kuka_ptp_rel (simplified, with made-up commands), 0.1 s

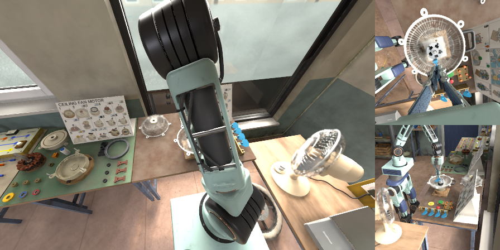R joints -35 29 -49 119 29 44 58, 438 -50 224, 0 -4 -100, 100 1 0, 3. Torso joints 455. Base. Camera -3 122 789, 65 -12 -75, -18 -98 0

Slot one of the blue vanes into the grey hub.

PTP_REL {A1 0.24, A2 0.35, A3 0.39, A4 -0.02, A5 0.34, A6 -0.31, A7 -0.13}
GRIP(0.0)
